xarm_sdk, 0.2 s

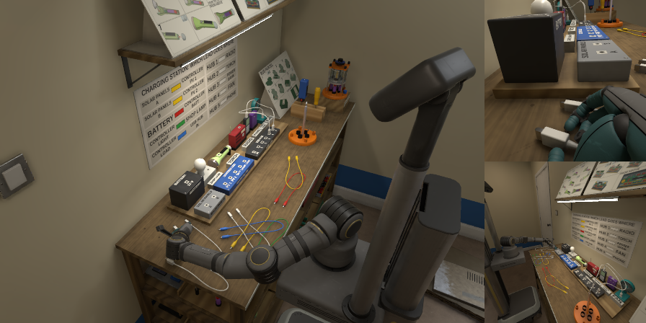R 628 83 -1, 72 -20 -67, -26 -96 1, 14, tips 15 21 90, 14 58 91, 5 37 62. Base. Camera -15 756 1002, 38 -71 -60, -88 -47 0
arm.set_servo_cartesian([628.3, 82.6, -0.6, 179.5, -48.1, -14.9])
arm.set_gripper_position(147)
arm.move_thumb(14.6, 20.7, 90.2)
arm.move_index(14.4, 57.6, 91.3)
arm.move_middle(5.0, 36.7, 62.2)
base.move(0.0, 0.0, 0.0)

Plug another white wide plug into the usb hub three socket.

arm.set_servo_cartesian([628.3, 82.5, -1.1, 179.5, -48.1, -14.9])
arm.set_gripper_position(70)
arm.move_thumb(14.6, 25.7, 90.2)
arm.move_index(14.4, 52.6, 91.3)
